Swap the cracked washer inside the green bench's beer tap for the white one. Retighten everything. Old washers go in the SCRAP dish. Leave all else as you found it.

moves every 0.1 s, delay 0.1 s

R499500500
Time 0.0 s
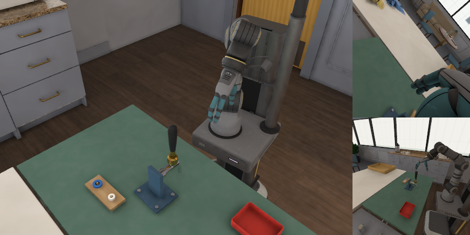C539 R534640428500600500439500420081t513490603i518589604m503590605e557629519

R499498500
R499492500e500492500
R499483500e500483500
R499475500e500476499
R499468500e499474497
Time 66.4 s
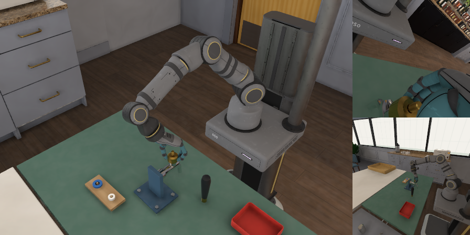C539 R498693433501600500600499500028t512518604i520559605m505559605e524622484

R501497501500491501500
hold
Rm500494498
hold
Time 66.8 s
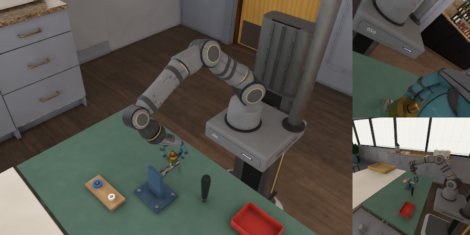C539 R498693433500600500599500513029t512518604i520559605m505559605e523624482

Rt500509498i500496499m500496499
R500499500500499500500t500502500i500499500m500499500
R500500500500503500500t500499500i500501500m500501500
R500500500500514500500t500499500i500502500m500502500
R500500501500529500500t500498500i500502500m500502500
R500500501500545500500t500498500i500503500m500503500
R499500501500556500500t500494500i500506500m500506500
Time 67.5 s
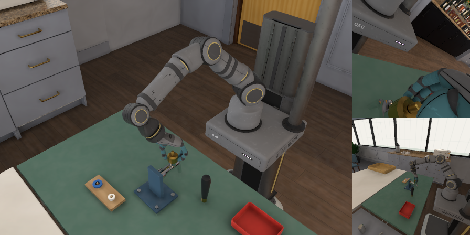C539 R498693433500600500600500493033t512515604i520561605m505561605e524623484

R499499500500562500500m500506500
R499499500500564500500t501497500
R499499500500564500500i500502500
R499500501500564500500m501501500
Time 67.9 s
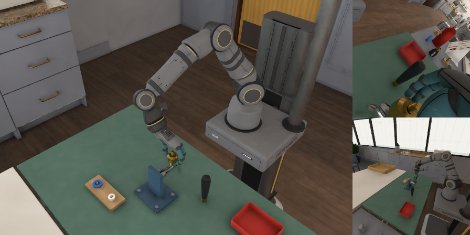C539 R498693433500600501561500421044t512511604i520567605m505567605e537612492

R499500501499564500500
R498500501499564500500
R498500501500564500500
R499499501500561500500
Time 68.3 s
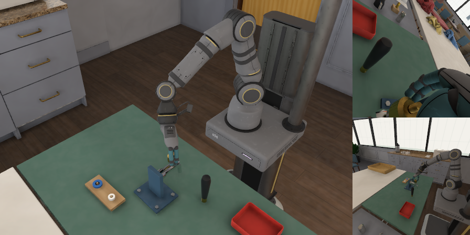C539 R498693433500600500498500400044t513511604i520567605m506567605e550606494

R499499501500553500500
R500499500500545500500
R499499500500539500500
R499498498499537501500e523501489
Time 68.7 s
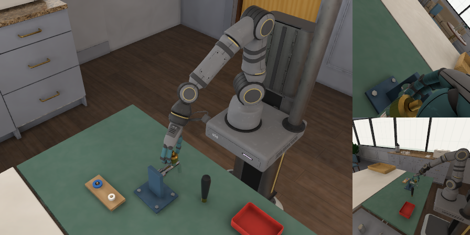C539 R498693434501600501439501421044t513511604i520567605m506567605e564603493

R499498498499537501500
R499499499499537500500
R500501499500541500500
R500501500500550499500
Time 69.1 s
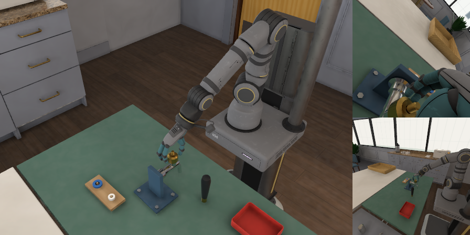C539 R498692433500600500411500454044t513511604i520567605m506567605e574604488

R500502500500559499500
R500503500500563499500
R500503500500564500500
R500502500500564500500
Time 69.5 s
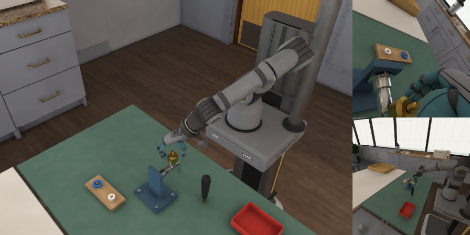C539 R498692433501600500405501531044t513511604i520567605m506567605e591621459

R500501500500564500500
R500501500500565500500
R500501501501565500500t500505500i500495500m500495500
R500501501501564499500
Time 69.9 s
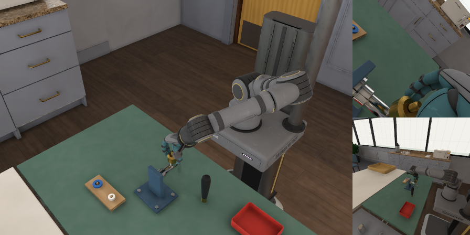C539 R498693433500600499446500584044t513511604i520567605m506567605e587633446

R500500501500559499500t500505500i500495500m500495500
R500499501500549499500t500504500i500495500m500495500
R500499501500535499500t500504500i500495500m500495500e469504497
R500499501t500504500i500495500m500495500
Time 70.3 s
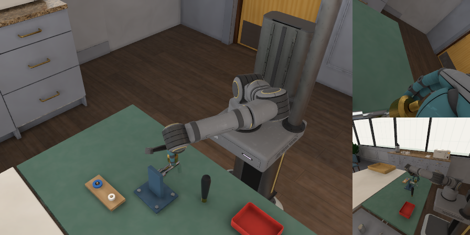C539 R498693433500600500510500599032t513516604i520561605m506561605e572642438

R500499500499501500500t500499500i500499500m500495500e496491504
R500499500500486500500t501505499i499497499m500498499e511490505
R500499500500470500500t502512498i499495499m499495498
R499499500500454500500t502517496i499491498m499493497e539487510
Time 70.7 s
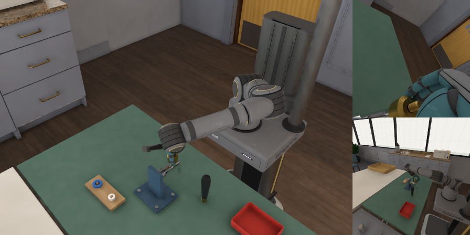C539 R498693433500600500510500599030t513517604i520560605m506559606e569641439

R499498500499443500500t501516496
R499498501500438500500t501516496i499489497m500492497
R498498500500436500500t500515496
R498498500500435501500
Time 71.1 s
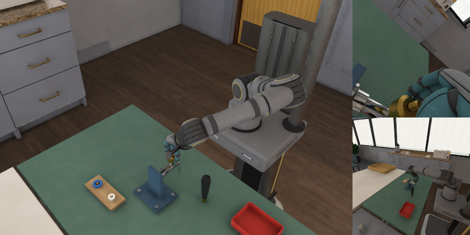C539 R498693434501600500439501579027t513519604i520560605m505558605e586632447

R498498500500435501500i499490498
R499498500500435501500
R499498500500435501500
R499497499500436500500
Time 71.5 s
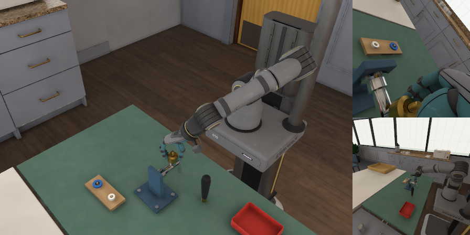C539 R498693434501600500403500523028t512519604i520559605m505558605e591621459

R499497499500440500500
R499498499499449500500
R500499499499457500500
R500500499500462500500
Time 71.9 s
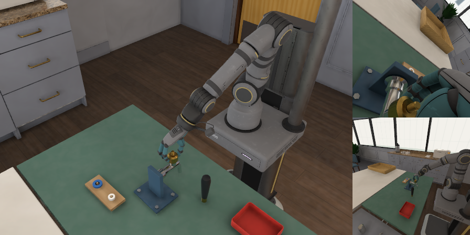C539 R498692433501600500410500455028t512519604i520559606m505558605e577605484

R500500500501463500500
R500500500501463500500
R500499499500462501500
R500499499499457500500
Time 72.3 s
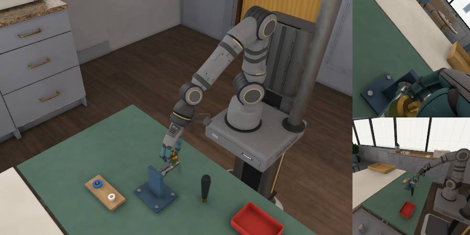C539 R498693433501600501438501421027t512519604i521559606m505558605e566603493

R500499499499448500500t503516497
R500499499499440500500
R501498499499436500500e449512501
R501499500499435499500
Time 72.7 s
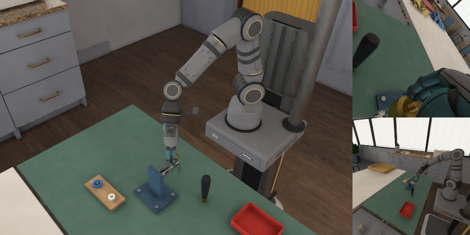C539 R498693433500600501496501400027t513518605i520559605m505558605e556605493

R501499500500435499500
R501498500500435499500
R501498501500435499500
R501497501500435499500
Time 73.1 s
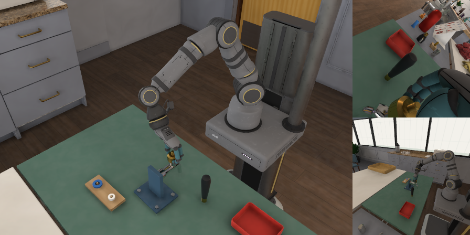C539 R498692433500600500567500426027t513518605i520559605m505557605e538611492

R501496501500435500500
R500496501500441500500t501517496m500494499
R500495501500452500500
R500496501500467500500
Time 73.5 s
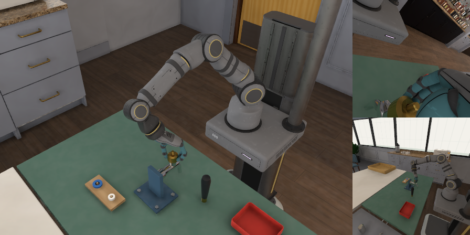C539 R498692433500600500600500492028t513518605i521559605m505557605e526621485

hold
hold
hold
hold
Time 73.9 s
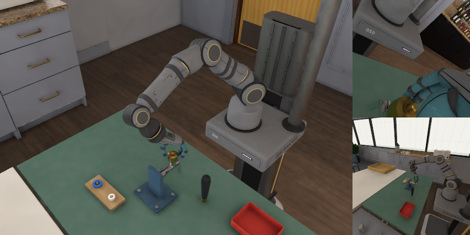C539 R498691433500600500599500513028t513518605i521559605m505558605e524624482

R499488501
R499478501
R499468501500501500500
R498466504500503500500
R492473512500512500500
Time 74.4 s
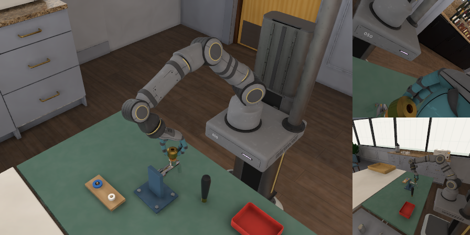C539 R498685433500600500599500512028t512518605i521559605m505558605e525622482

R486484521500524500500
R479498530500538499500
R476508535500548499500
R476519534500554499500
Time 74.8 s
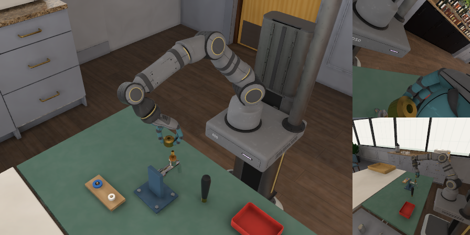C539 R494679439500600500599500488028t512518605i521559605m505558605e528619488

R478527531500557500500
R482535526501558500500
R485541522501559500500
R488547518500559500500
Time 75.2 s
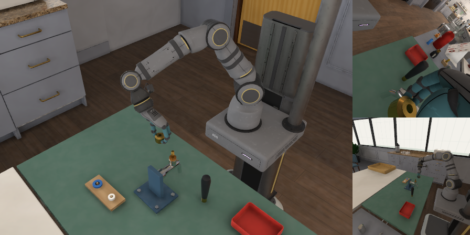C539 R487687450501600500570500429028t512518605i521559605m505558605e533614497

R490552514500557500500
R493554510500551501500
R495553507501542501500
R498545505501528501500
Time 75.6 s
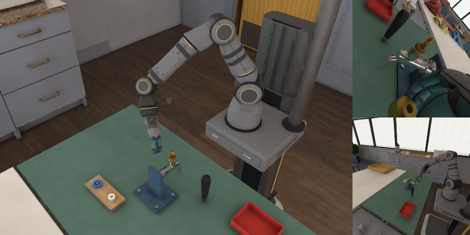C539 R483705455501600499509499400028t512518605i521559605m505558605e537611500

R500537502
R500525500500504500500
R500517499
R500508499500500500500
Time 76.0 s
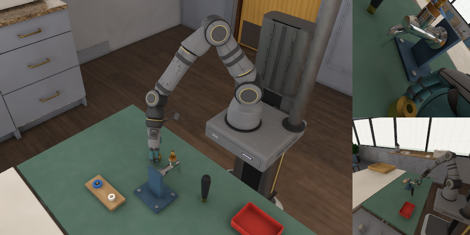C539 R483719457500600500484500401028t512518605i521559605m505558605e533614502

hold
hold
hold
R499500500t501513497i498493498m500495498
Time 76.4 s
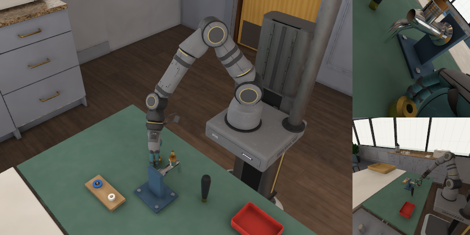C539 R483721456500600500484500401028t512518605i521559605m505558605e531615502

Rt500504499i499498499m500498499
Rt500499500i500501500m500501500
Rt500499500i501501500
Rt500498500i501502500m500502500
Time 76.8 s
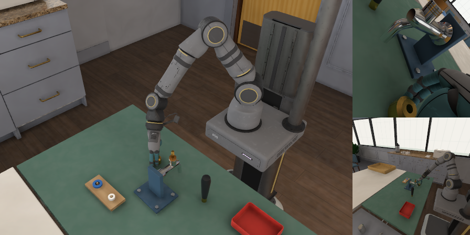C539 R483721456500600500484500401030t512516605i520560605m505559605e531615502

Rt500498500i500502500m500503500
Rt500495500i500505500m500507500
Rt500494500i499507500m500508500
Rt500496500
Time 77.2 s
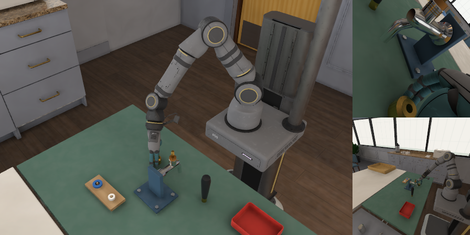C539 R483721456500600500484500401040t512512605i521565605m505565606e531615502

hold
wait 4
R500498500
R500489500
R500476499500501500500
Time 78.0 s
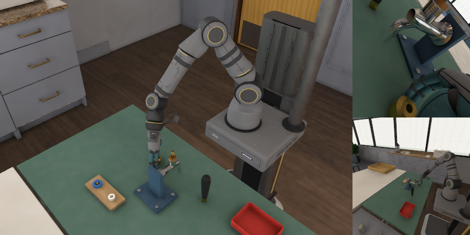C539 R483721456500600500484500401045t512510605i520568605m505568605e531615502

R501458498500505500500
R503444495500511500500
R506434491500518500500
R510430485500524500500
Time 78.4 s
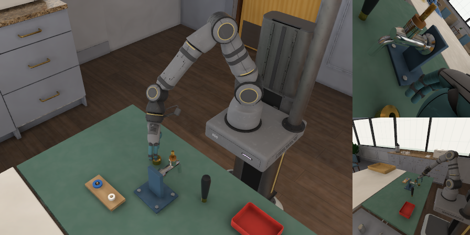C539 R483706456500600500476500403045t512510605i520568605m505568605e546607498

R517433476500529500500
R523440466499531500500
R529456457499530500500
R531472454499527499500
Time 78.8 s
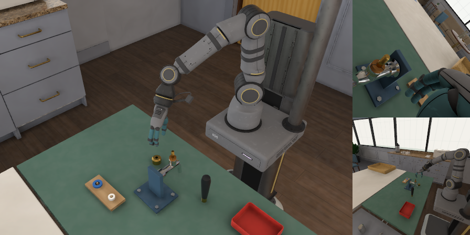C539 R489683447500600501445500416045t512510605i520568605m505568605e570603494

R526490460499520499500
R518502472499514499500
R509506485
hold
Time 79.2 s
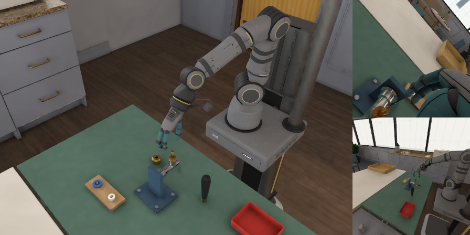C539 R497679435500600500428500430045t512510605i520568605m505568605e577604492

hold
R500500499500500500500
hold
R499500500
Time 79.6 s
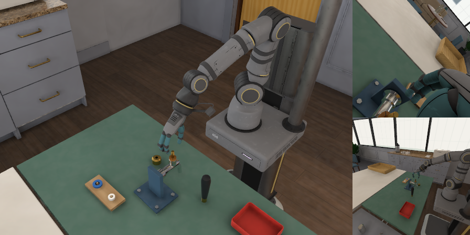C539 R498680433500600500427500432045t512510605i520568605m505568605e577604492

R499501500t501504500i500497500m500497500
R499507501i500499500m500498500
R499514500t501508499i500497500m500497499
R499523500t500501500i500499500m500499500
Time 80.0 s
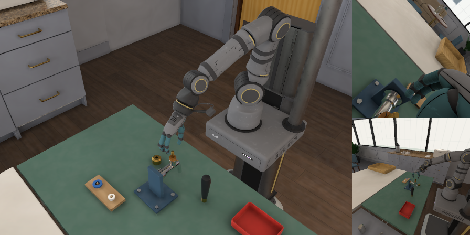C539 R499681433500600500427500432041t513513605i520566605m505566605e577604492

R499528500t500504500i500497500m500497500
R499527500t500501500m500498500
R499522500t500504500i500495500m500495500
R499513500t500504500i500495500m500495500
